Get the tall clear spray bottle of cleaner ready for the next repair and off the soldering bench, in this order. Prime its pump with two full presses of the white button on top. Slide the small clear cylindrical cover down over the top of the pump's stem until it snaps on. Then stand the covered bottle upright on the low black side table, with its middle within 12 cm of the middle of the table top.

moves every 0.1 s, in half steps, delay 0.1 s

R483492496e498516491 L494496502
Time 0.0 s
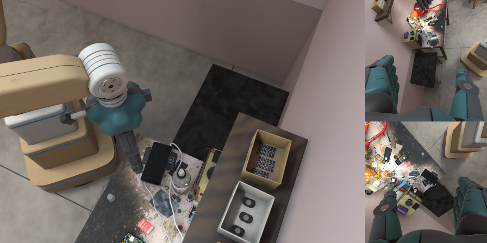C565 R464682330499600500465500594156t500404681i543593684m514593684r486593684l457593684e390593300 L482655473514573433412539525157t500597680i543407683m514407683r486407683l457407683e398644513

R485494494 L496496501
R491498489499504496500
R502508480498510491500
R514518473497514484500
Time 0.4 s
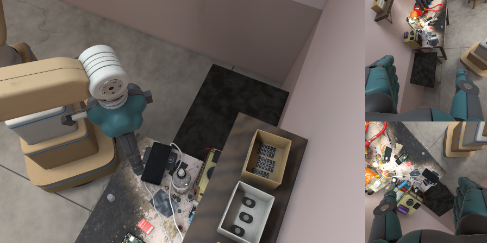C565 R465683329500600500466500594156t500404681i543593684m514593684r486593684l457593684e389595299 L482655473514573433412539525157t500597680i543407683m514407683r486407683l457407683e399644513

R526526465496518480500
R536534459495524475500
R543542455497528471500
R548546457497530469500 L494496500
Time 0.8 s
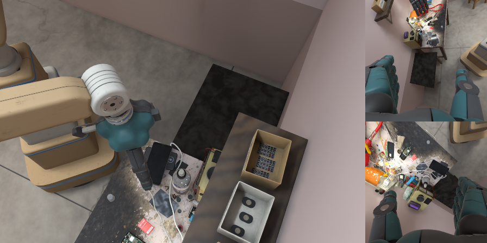C565 R475692321516599495483507598156t500404681i543593684m514593684r486593684l457593684e388604296 L482655473514573433412539525157t500597680i543407683m514407683r486407683l457407683e399644513

R550548460498532467500
R551548467500532466500
R548546473501530467500
R542544478503528469500
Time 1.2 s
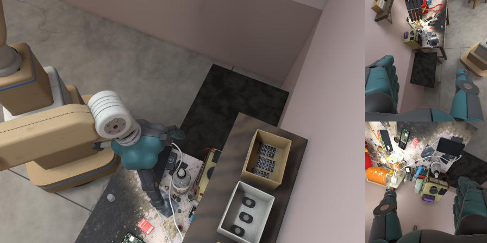C565 R488703312536593489509508599156t500404681i543593684m514593684r486593684l457593684e386623293 L482655473514573434412539525157t500597680i543407683m514407683r486407683l457407683e398644513

R535540486504526471500
R528532492502522475500
R520524496500518479500
R512516498501512483500
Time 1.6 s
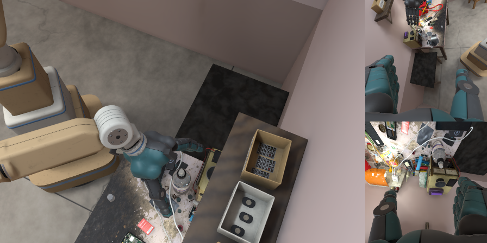C565 R496712309550585483528503596156t500404681i543593684m514593684r486593684l457593684e384641295 L482655473514573434412539525157t500597680i543407683m514407683r486407683l457407683e398644513

R506508500502506490500
hold
hold
R496494501499500498500
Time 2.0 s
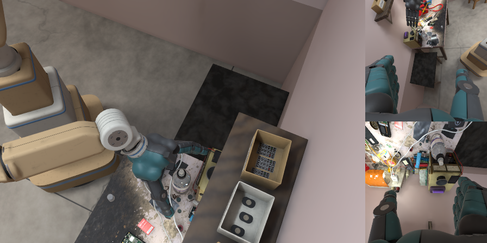C565 R498714309554582482533500594156t500404681i543593684m514593684r486593684l457593684e383647296 L482655473514573433412539525157t500597680i543407683m514407683r486407683l457407683e398644513

hold
R496496501t500501500i500499500m500499500r500499500l500499500
R497504497t500507500i500493500m500493500r500493500l500493500
R501514492t500512500i500488500m500488500r500488500l500488500
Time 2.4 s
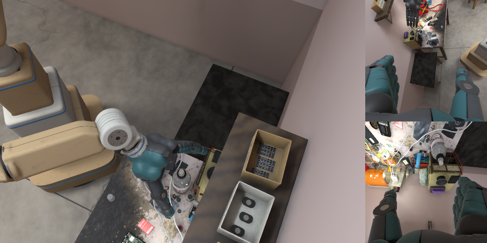C565 R498715309554582481533500595156t500405681i543592684m514592684r486592684l457592684e383647296 L482655473514573433412539525157t500597680i543407683m514407683r486407683l457407683e398644513

R502522487t500508500i500497500m500497500r500497500l500497500
R503526485t500509503i500498501m500498501r500498501l500498501
R504524486t500499499i500498500m500498500r500498500l500498500
R501518489t500502499
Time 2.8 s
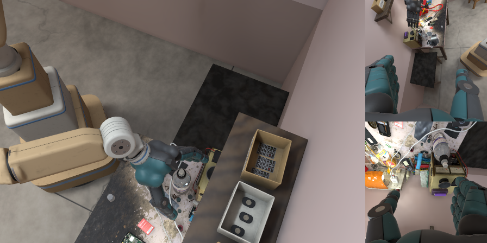C565 R499720306554582481533500595146t500414681i543586684m514586684r486586684l457586684e383653298 L482655473514573434412539525157t500597680i543407683m514407683r486407683l457407683e399644513

R498506494t500500498i500497499m500497499r500497499l500497499
Rt500501498i500498499m500498499r500498499l500498499
R496496501t500507502i500497501m500497501r500497501l500497501
Rt500500499i500499500m500499500r500499500l500499500
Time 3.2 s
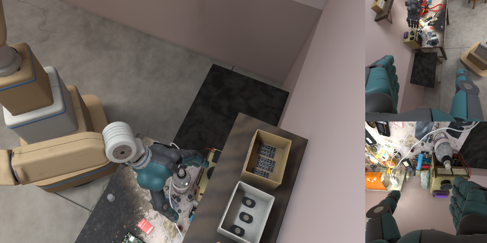C565 R500723305554582481533500595141t500415681i543582684m514582684r486582684l457582684e383655299 L482655473514573433412539525157t500597680i543407683m514407683r486407683l457407683e398644513

Rt500506501i500498500m500498500r500498500l500498500
Rt500498499i500501499m500501499r500501499l500501499
R496492501i500500499m500500499r500500499l500500499
R494488500
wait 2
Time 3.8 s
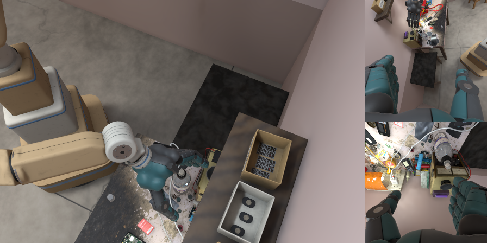C565 R500723305554582481533500595137t500418681i543580683m514580683r486580683l457580683e383655299 L482655473514573433412539525157t500597680i543407683m514407683r486407683l457407683e398644513

hold
R496510493
R497526487
R497534484
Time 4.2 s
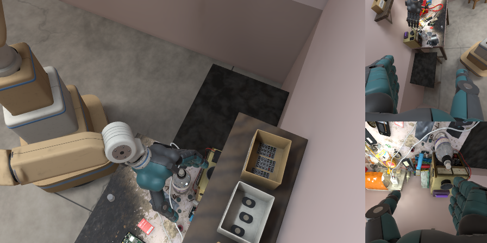C565 R500724304554582481533500594138t500416681i543580683m514580683r486580683l457580683e383656299 L482655473514573433412539525157t500597680i543407683m514407683r486407683l457407683e398644513

R498532488
R498528494
R496524498
R493518498
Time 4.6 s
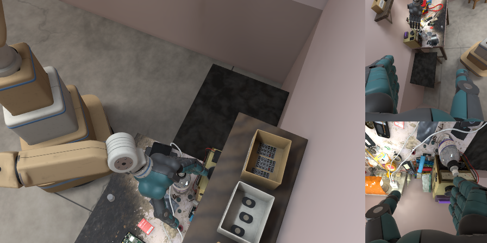C565 R500731301554582481533500595138t500416681i543580683m514580683r486580683l457580683e383662302 L482655473514573434412539525157t500597680i543407683m514407683r486407683l457407683e398644513

R493516498
R495518497
R495520497i500500501
R493516495
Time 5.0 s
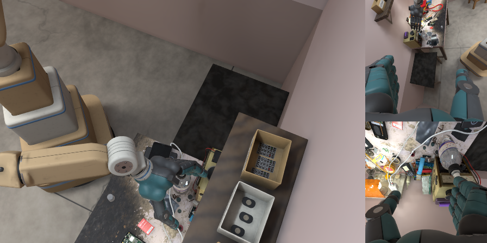C565 R500736301554582482533499595138t500416681i543580683m514580683r486580683l457580683e382664303 L481655473514573433412539525157t500597680i543407683m514407683r486407683l457407683e398644513

Ri500500501
Ri500500501
hold
R493510498
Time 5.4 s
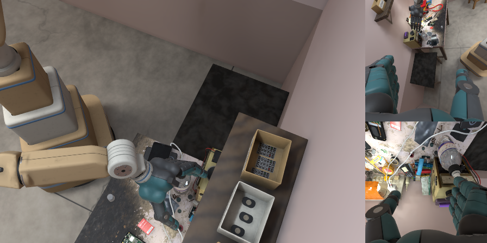C565 R500736301555582484533497594139t500416681i543581683m514581683r486581683l457581683e383664304 L482655473514573433412539525157t500597680i543407683m514407683r486407683l457407683e399644513

R493514498
R493516498
hold
Ri500500502
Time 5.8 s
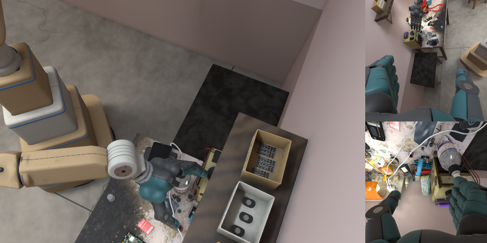C565 R500737301555582485532496595139t500416681i543581683m514581683r486581683l457581683e383665304 L481655473514573433412539525157t500597680i543407683m514407683r486407683l457407683e399644513

hold
hold
Ri500499502
R492510496
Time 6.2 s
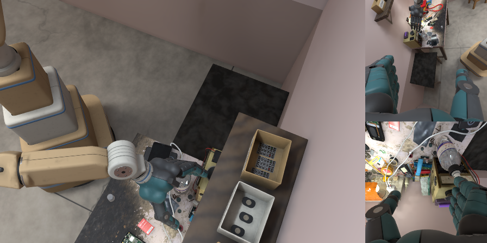C565 R500737301555582486532495594139t500416681i543582683m514582683r486582683l457582683e383665304 L482655473514573433412539525157t500597680i543407683m514407683r486407683l457407683e399644513

R493494498
R494474500
R496464501i500499502
R495464504i500499502
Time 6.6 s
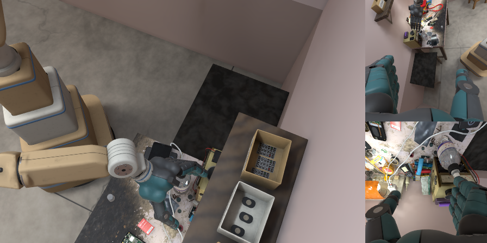C565 R500734301554583484533497594138t500416681i543581683m514581683r486581683l457581683e383663303 L482655473514573434411539525157t500597680i543407683m514407683r486407683l457407683e399644513

R495472504i500500501
R494486500
R494506500i500501500
R497518500
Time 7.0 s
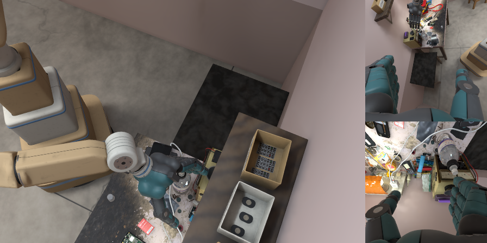C565 R500730301554582481533500594138t500416681i543580683m514580683r486580683l457580683e382660301 L482655473514573433411539525157t500597680i543407683m514407683r486407683l457407683e398644513

R497520500
R496520498
R493522498
R493526495
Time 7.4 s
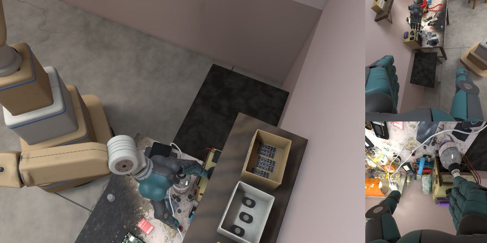C565 R500735301554582482533500595138t500416681i543581683m514581683r486581683l457581683e382664303 L482655473514573433412539525157t500597680i543407683m514407683r486407683l457407683e399644513

R493522495
Ri500500501
hold
Ri500499501
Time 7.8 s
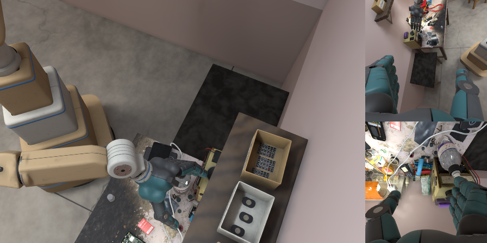C565 R500736301555582484532496595139t500416681i543581683m514581683r486581683l457581683e383665304 L481655473514573433412539525157t500597680i543407683m514407683r486407683l457407683e399644513

hold
R492512496t500502500i500495501m500495501r500495501l500495501
R492496496t500508500i500490501m500490501r500490501l500490501
R492476496t500511500i500486501m500486501r500486501l500486501
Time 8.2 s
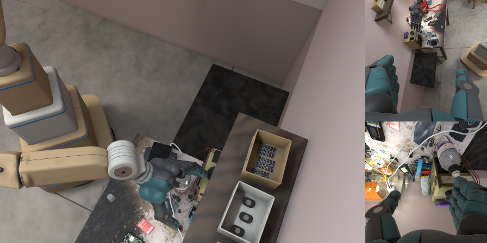C565 R500737301555582485532495594138t500417681i543581683m514581683r486581683l457581683e383664304 L482655473514573433412539525157t500597680i543407683m514407683r486407683l457407683e399644513

R480462498491502502500t500511499i500487500m500487500r500487500l500487500
R464458501495502504500t500511500i500488500m500488500r500488500l500488500
R438470508502500506500t500511500i500502500m500489500r500489500l500489500
R417490513511500509500t500512500m500488500r500488500l500488500
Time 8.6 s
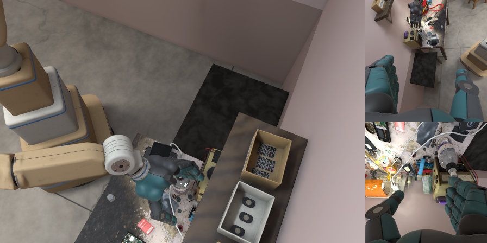C565 R497731301553583483534498594113t500428680i543567684m514567684r486567684l457567684e380658299 L482655473513573433411539525157t500597680i543407683m514407683r486407683l457407683e399644513

R405504515513502512500t500511500i500508500m500488500r500488500l500488500
R402512515514502514500t500511500m500489500r500489500l500489500
R402522515514502514500t500511500m500489500r500489500l500489500
R407532514513502512500t500512500m500489500r500489500l500489500
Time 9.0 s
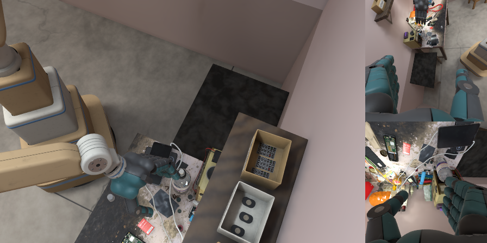C565 R478732304546588490535493593094t500439681i543559684m514559684r486559684l457559684e372643291 L481655473514573433412539525157t500597680i543407683m514407683r486407683l457407683e398644513

R411544512513502512500t500512500m500489500r500489500l500489500
R414552513513502512500t500512499m500489499r500489499l500489499
R417556513512502511500t500510500m500489499r500489499l500489499
R419558513511502509500t500505500m500489499r500489499l500489499
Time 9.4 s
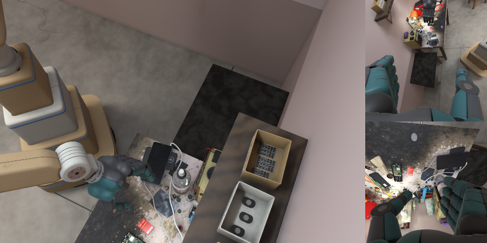C565 R459742307538593498538487592079t500450681i543555684m514555684r486555684l457555684e364639289 L482655473514573433412539525157t500597680i543407683m514407683r486407683l457407683e399644513

R421560512512502511500t500505500m500489499r500489499l500489499
R422562511512502511500m500489499r500489499l500489499
R431566511511502509500m500488499r500488499l500488499
R445570510509502508500
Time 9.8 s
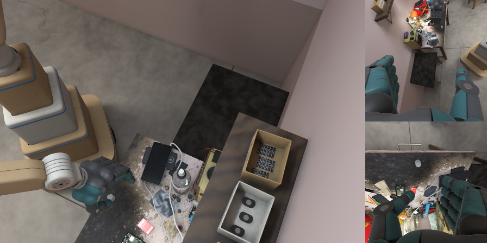C565 R442756309531595505540482590070t500456680i543552684m514552684r486552684l457552684e353647290 L482655473514573433412539525157t500597680i543407683m514407683r486407683l457407683e399644513

R468566506t500501500i500503500m500500499r500500499l500500499
R486560502t500508499i500497499m500497499r500497499l500497499
R494548502t500501500i500498499m500498499r500498499l500498499
R497534503i500492500m500492500r500492500l500492500
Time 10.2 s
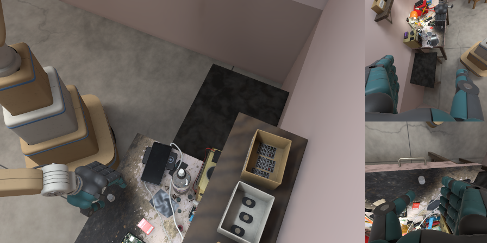C565 R434772311528596510541479589066t500458680i543550684m514550684r486550684l457550684e346663297 L482655473514573433412539525157t500597680i543407683m514407683r486407683l457407683e399644513

R497516500t500502500i500498500m500498500r500498500l500498500
Rt500513497i500494500m500494500r500494500l500494500
Rt500498500i500497500m500497500r500497500l500497500
Ri500495500m500495500r500495500l500495500
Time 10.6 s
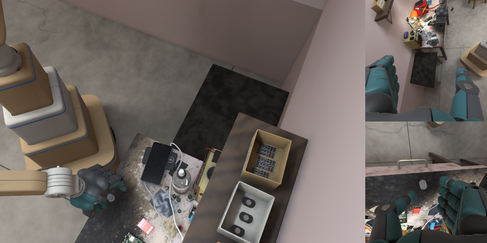C565 R434777311528596509541479589058t500461680i543545684m514545684r486545684l457545684e346668300 L482655473514573433412539525157t500597680i543407683m514407683r486407683l457407683e399644513

R498498501t500496501i500493500m500493500r500493500l500493500
R500510503t500504501i500488500m500488500r500488500l500488500
R500524503t500511501i500488500m500488500r500488500l500488500
R497530503t500511500i500488500m500488500r500488500l500488500
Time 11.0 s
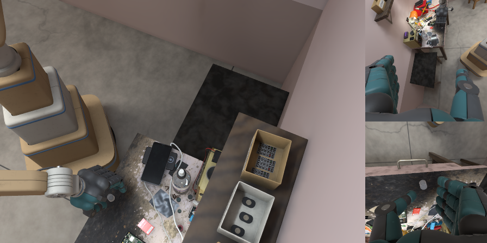C565 R434778311528596509541479589051t500461680i543538684m514538684r486538684l457538684e346669301 L482655473514573433412539525157t500597680i543407683m514407683r486407683l457407683e399644513

R496530501
R498526501t500509497i500496499m500496499r500496499l500496499
R498522501t500502500i500498500m500498500r500498500l500498500
Rt500502500
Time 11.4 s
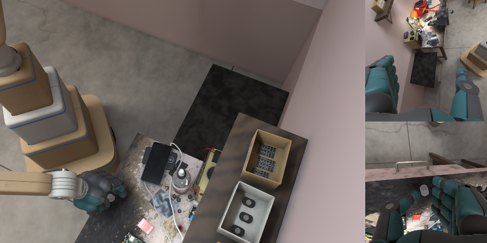C565 R434786311528596509541479589030t500471680i543526684m514526684r486526684l457526684e347676305 L482655473514573433412539525157t500597680i543407683m514407683r486407683l457407683e399644513

R497500500t500511497i500495499m500495499r500495499l500495499
Rt500500501i500498500m500498500r500498500l500498500
Rt500504499i500498499m500498499r500498499l500498499
Rt500511497i500494499m500494499r500494499l500494499
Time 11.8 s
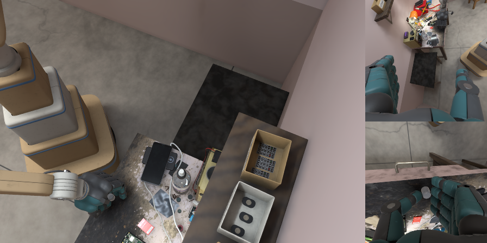C565 R434788311528596509541479589023t500475679i543524683m514524683r486524683l457524683e347677306 L482655473514573433412539525157t500597680i543407683m514407683r486407683l457407683e399644513

Rt500499500i500501500m500501500r500501500l500501500
R498496504t500504499i500499500m500499500r500499500l500499500
R498498504t500507497i500498499m500497499r500498499l500498499
hold
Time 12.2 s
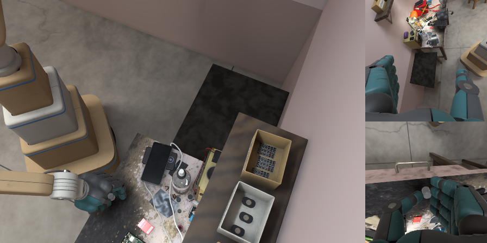C565 R434788311528596509541479589019t500478679i543522683m514522683r486522683l457522683e347677306 L482655473514573433412539525157t500597680i543407683m514407683r486407683l457407683e399644513

Rt500507498i500496499r500496499l500496499
Rt500505499
Ri500497500r500497500l500497500
Rt500511497i500495499m500494499r500495499l500495499
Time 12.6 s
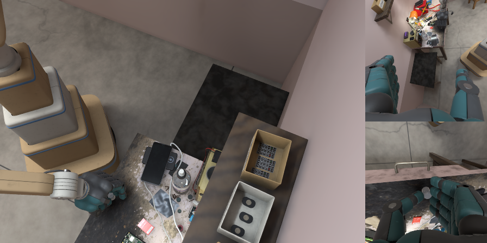C565 R434788311528596509541479589015t500480678i543521682m514521682r486521682l457521682e347677307 L482655473514573433412539525157t500597680i543407683m514407683r486407683l457407683e399644513

Rt500520491i500491497m500490497r500491497l500491497
Rt500521490i500490497r500490497
Rt500522490i500489497m500488496r500489497l500489497
hold
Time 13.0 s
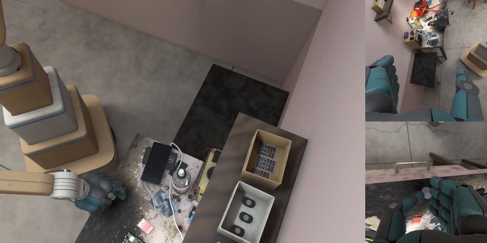C565 R434788311528596509541479589012t500482677i543520682m514520683r486520682l457520682e347677307 L482655473514573433412539525157t500597680i543407683m514407683r486407683l457407683e399644513

Rt500520491
Rr500490496
R497486500
R497468500
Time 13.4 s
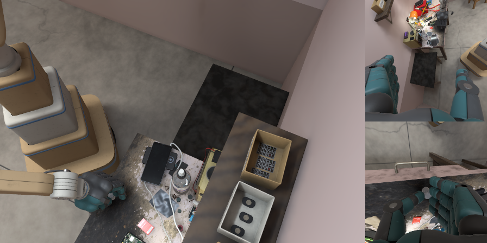C565 R434788311528596509541479589011t500482677i543519683m514519683r486519683l457519683e347677307 L482655473514573433412539525157t500597680i543407683m514407683r486407683l457407683e399644513

R498446501
R498428501
R504416502
R514406504
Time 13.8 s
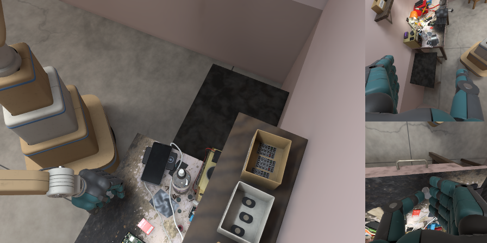C565 R434778311528596509541480589011t500482677i543519683m514519683r486519683l457519683e346669301 L482655473514573433412539525157t500597680i543407683m514407683r486407683l457407683e399644513

R531406508500500497500
R547410510498502494500
R558414513496502493500
R564416514498500491500
